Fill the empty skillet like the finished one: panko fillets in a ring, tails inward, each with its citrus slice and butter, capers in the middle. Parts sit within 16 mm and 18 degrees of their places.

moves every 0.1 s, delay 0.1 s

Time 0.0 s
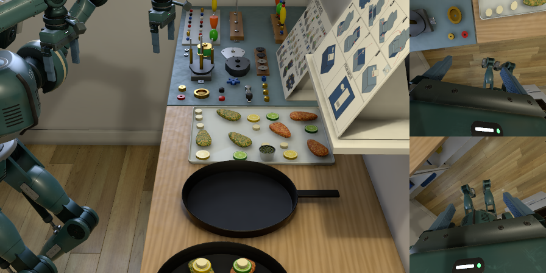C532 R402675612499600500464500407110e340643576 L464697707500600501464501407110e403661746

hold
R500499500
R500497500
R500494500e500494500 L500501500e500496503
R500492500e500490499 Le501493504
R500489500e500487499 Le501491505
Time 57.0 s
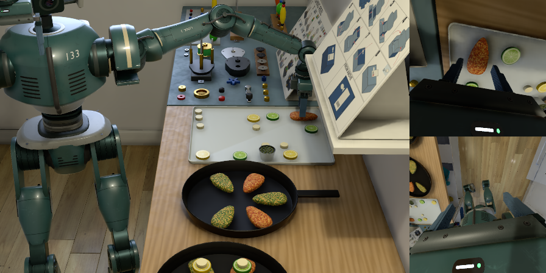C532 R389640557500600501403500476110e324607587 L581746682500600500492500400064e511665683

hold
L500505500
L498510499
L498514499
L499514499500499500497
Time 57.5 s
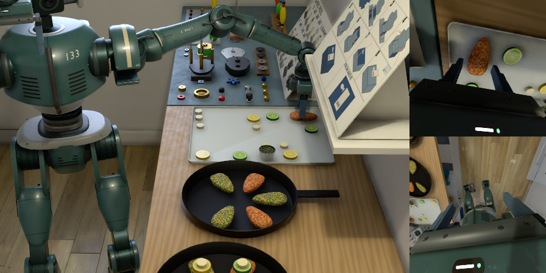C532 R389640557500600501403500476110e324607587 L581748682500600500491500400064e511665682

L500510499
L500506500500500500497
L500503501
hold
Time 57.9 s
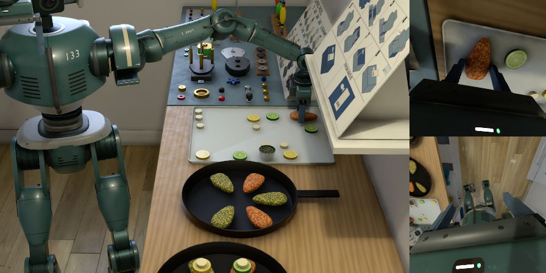C532 R389640557500600501403500476110e324607587 L580753682500600500492500400058e512668682

hold
L500500500500500500497
hold
L500500500500500500497
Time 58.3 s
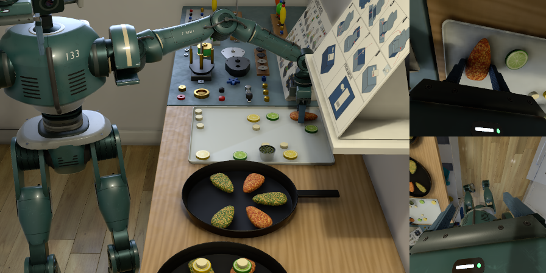C532 R389640557500600501403500476110e324607587 L581753682500600500492500400055e512668681

hold
L500500500500500500497
hold
L500499500500500500497
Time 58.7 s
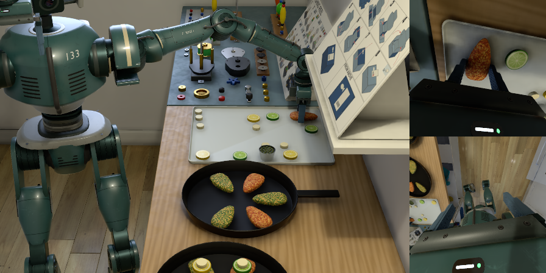C532 R389640557500600501403500476110e324607587 L581753682500600500492500400050e512668681

L499496500
L499491499
L496486495
L492483489500499500500
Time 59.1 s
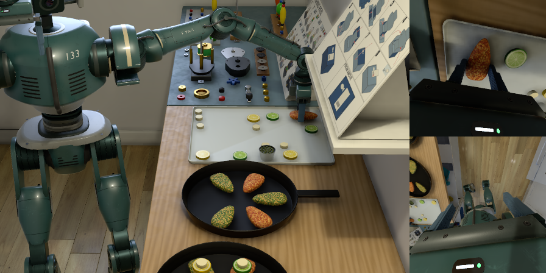C532 R389640557500600501403500476110e324607587 L580750681500600500492500400049e511665683

L485485480
L478489471
L473492464
L471493460500499500500
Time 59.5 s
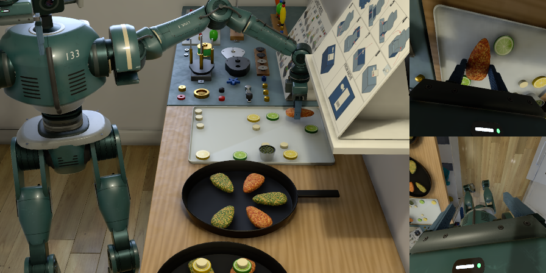C532 R389640557499600501403500476110e324607587 L573745672500600500493500400049e507656686

L470493458
L469493457
L469493458499499500500e496483494
L468494458
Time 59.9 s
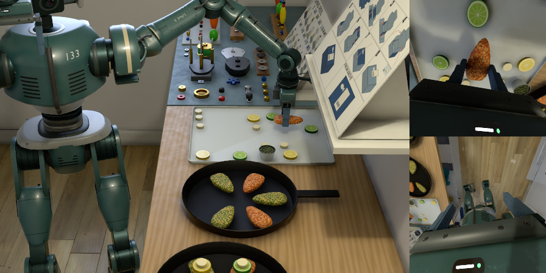C532 R389640557499600501403500476110e324607587 L560742654500600500494500400049e504648686

L469494458500499501500
L469496457500499501500
L469497457
L469498458499499500500
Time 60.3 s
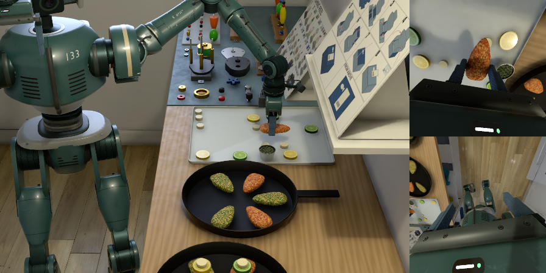C532 R389640557500600501403500476110e324607587 L549740638500600500495501400049e504645683

L469499459
L468499458500499500500
L469499457
L469500458500499501500
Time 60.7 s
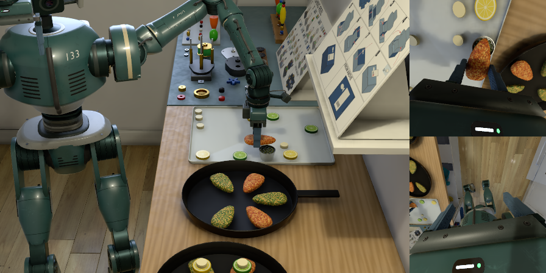C532 R389640557499600500403500476110e324607587 L534740618501600501496501400049e508646675

L469500457499499501500
L469500458499499500500
L469500457500499500500
L469500458500499500500
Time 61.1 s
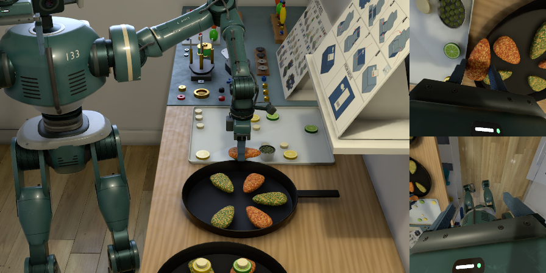C532 R389640557499600500403500476110e324607587 L521740600500600500497500400049e515657668

L469501458
L471502460499499500500e510585471
L471505460499498501500e500586461
L470508458e493569453
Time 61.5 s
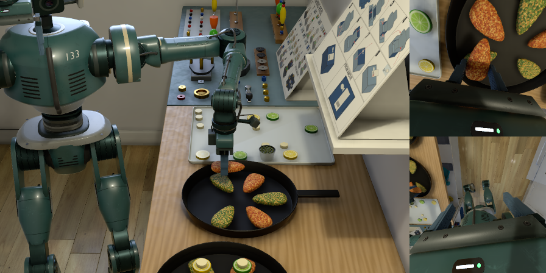C532 R389640557500600500403500476110e324607587 L510740585500600500499500400049e520681659

L472511463
L477509470500500499500
L485506481
L491504488500499500500
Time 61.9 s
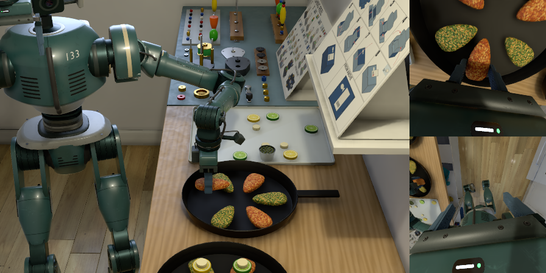C532 R389640557500600501403500476110e324607587 L499744569500600500500500400049e515705639

L496502495
hold
hold
L500505500
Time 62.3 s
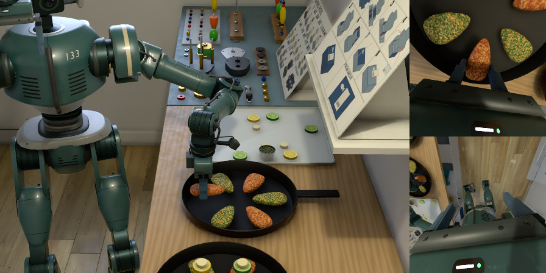C532 R389640557500600501403500476110e324607587 L497745567500600500501500400049e515706638

L500511500
L500515500
L500515500
L500512500
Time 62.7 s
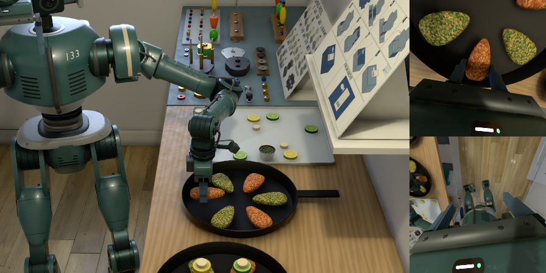C532 R389640557500600501403500476110e324607587 L497749567500600500501500400049e514707639

L500508499500500500512
hold
hold
hold
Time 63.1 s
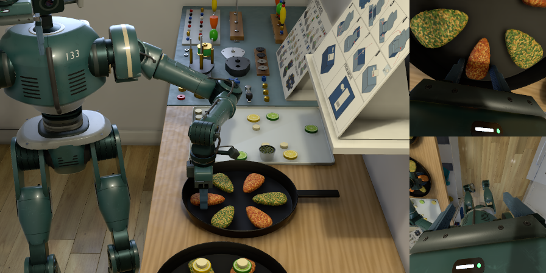C532 R389640557500600501403500476110e324607587 L497752566500600500501500400061e514708639

hold
L500496501
L500491501
L501483503500495500500
L504479507500490500500
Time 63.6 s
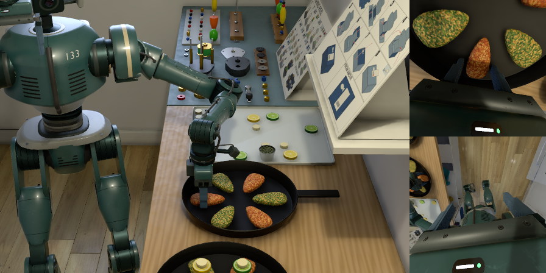C532 R389640557500600501403500476110e324607587 L497751567500600500501500400061e514707639

L510479517500486500500
L515484529500483500497
L519490538500482500500
L520494541500482501500
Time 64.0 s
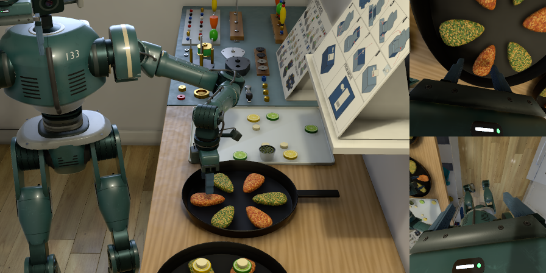C532 R389640557500600501403500476110e324607587 L501743574500600500520500402060e517701646

L520496540500483500500
L519498538500485500500e495409532
L519499539500485500500e486422525
L522499542500482500500
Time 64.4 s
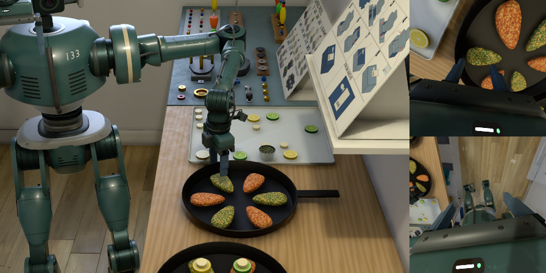C532 R389640557500600501403500476110e324607587 L509741592500600500545500411058e517662666

L524500546500481500500
L525502547500481500500
L523505544500481500500
L518510536500481501500
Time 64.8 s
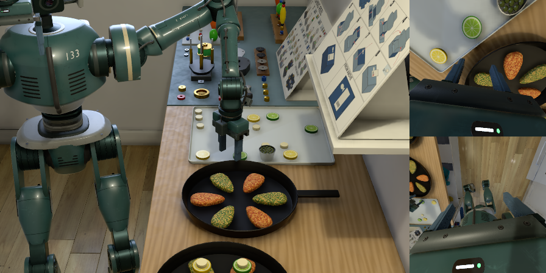C532 R389640557500600501403500476110e324607587 L519741612500600500568500426058e508644674

L514512527500482501500
L509510516501485500500
L504507509501489499500
hold
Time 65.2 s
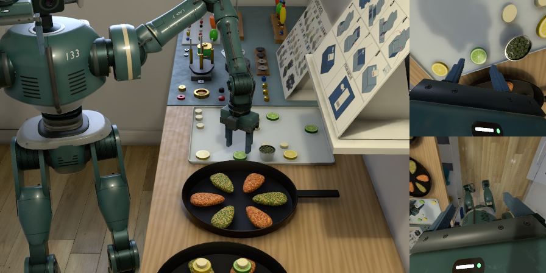C532 R389640557500600501403500476110e324607587 L524746622500600500584500445058e506642676

L500501501500499500500
hold
hold
L501506501
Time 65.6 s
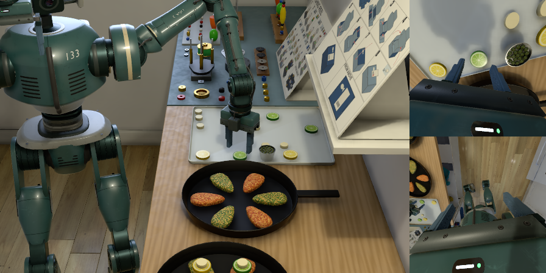C532 R389640557500600501403500476110e324607587 L524746622500600500585500447058e506642676

L503511502
L503515501
L502515500500500500497
L500512500
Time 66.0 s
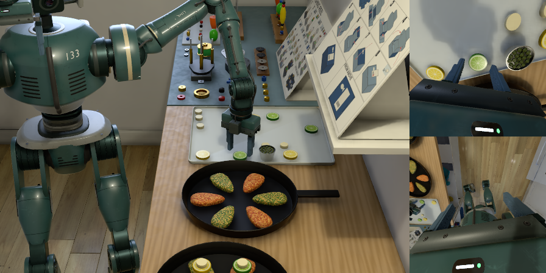C532 R389640557500600501403500476110e324607587 L525750623500600500585500447058e507644675

L500507500
L500503500500500500497
hold
L500500500500500500497
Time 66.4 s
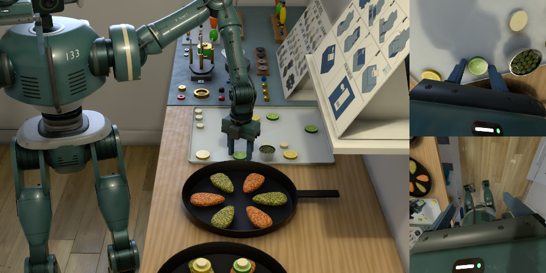C532 R389640557500600501403500476110e324607587 L525753623500600500585500447052e509646674

hold
L500500500500500500497
hold
L501500500500500500497
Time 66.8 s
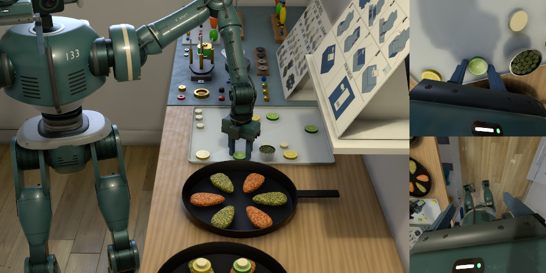C532 R389640557500600501403500476110e324607587 L525754623500600500585500447046e509646674

hold
L500500500500500500497
hold
hold
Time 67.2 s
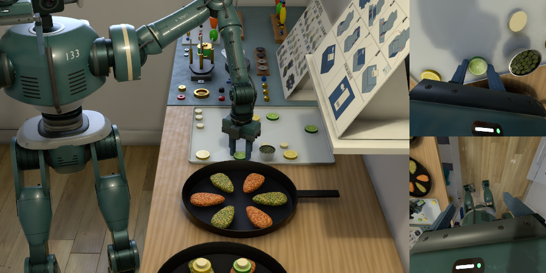C532 R389640557500600501403500476110e324607587 L525753623500600500585500447043e509646674

L500499500
L500495500500500500497
L500491499500500500496
L500484496500500500508
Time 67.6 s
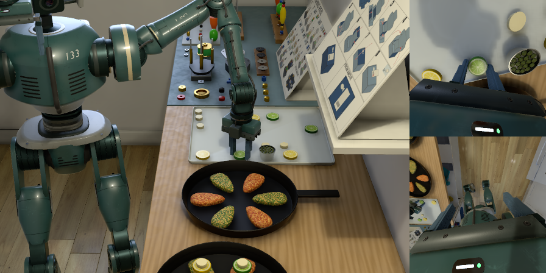C532 R389640557500600501403500476110e324607587 L525752623500600500585500447041e508645674

L501479491
L502476482
L503476471
L504483459
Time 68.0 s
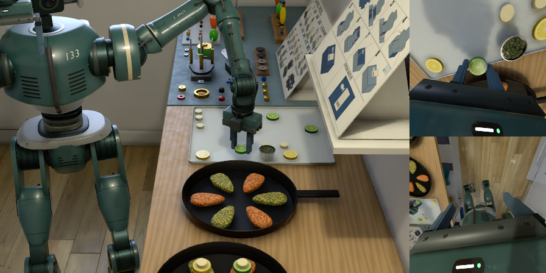C532 R389640557500600501403500476110e324607587 L526742615500600500585500447041e508644674

L506492449
L506498445
L506500445
L505501451
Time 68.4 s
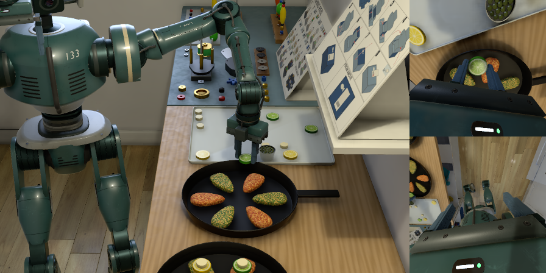C532 R389640557500600500403500476110e324607587 L529740593500600501585501447041e518664664

L506502459e507589473
L505502461e498578463
L504501453e493558448
L504503446e489542438
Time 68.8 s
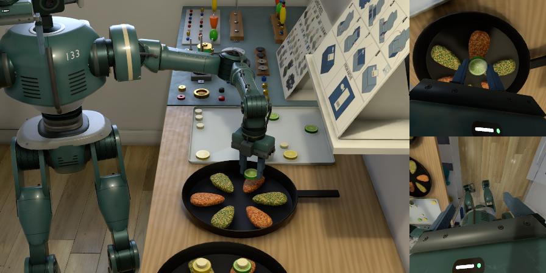C532 R389639557500600500403500476110e324607587 L531741578499600500585501448041e519691654

L505503442
L505503445
L504502454
L503502464
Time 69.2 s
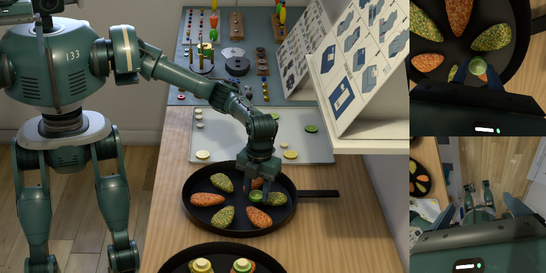C532 R389640557500600500403500476110e324607587 L533743555499600501585501448041e514704628

L503501476
L503501485
L502500493
hold
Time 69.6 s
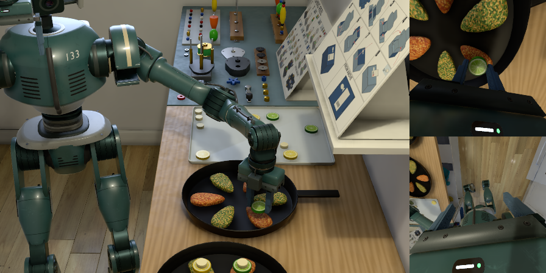C532 R389640557500600501403500476110e324607587 L534743546500600500585500447041e509703615

hold
hold
L500504500
L500507500
L500510500
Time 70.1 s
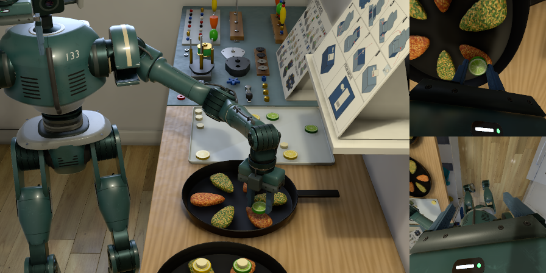C532 R389640557500600501403500476110e324607587 L534744546500600500585500447041e509703615

L500511500
L500509500
L500505500500500500513
hold
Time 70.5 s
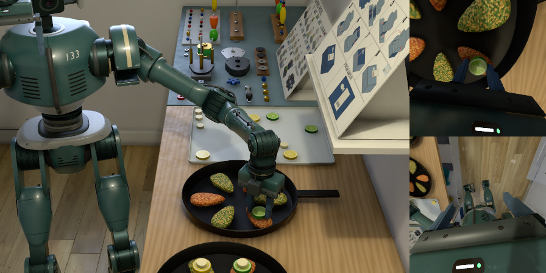C532 R389640557500600501403500476110e324607587 L534748546500600500585500447041e509705616

hold
hold
hold
L500496500
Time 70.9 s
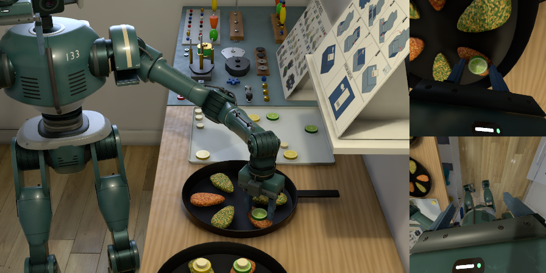C532 R389640557500600501403500476110e324607587 L534748546500600500585500447054e509705616

L501491501
L503486507
L506484514500501500500
L510488525
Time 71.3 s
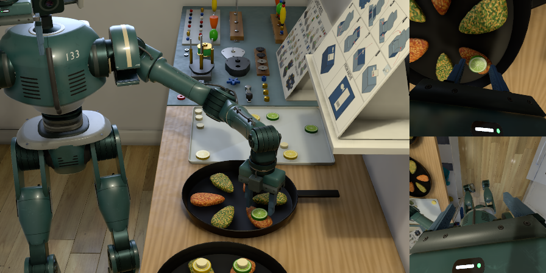C532 R389640557500600501403500476110e324607587 L535743549501600500585499447054e510703618

L514492534500502501503
L517496541500502501500
L518497545500502500500e514489545
L518499546500502500500
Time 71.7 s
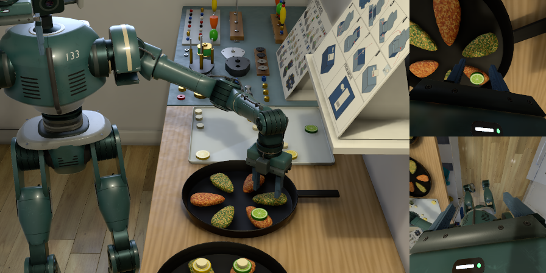C532 R389640557500600501403500476110e324607587 L542741565500600500583500444054e516701634

L519501546500502500500
L519502547500502500500
L519501547500502500500
L519501546500502500500
